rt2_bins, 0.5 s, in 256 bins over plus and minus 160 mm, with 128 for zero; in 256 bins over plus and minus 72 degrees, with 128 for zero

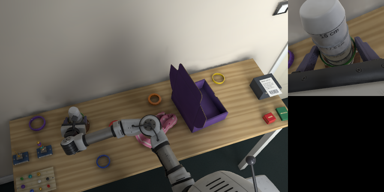R 825 378 84, 85 -15 -51, -19 -98 -1, 82. Base. Camera 77 261 1359, 52 -17 -84, -28 -96 2

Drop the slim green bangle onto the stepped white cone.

0 127 128 108 128 128 128 93 128 128 128
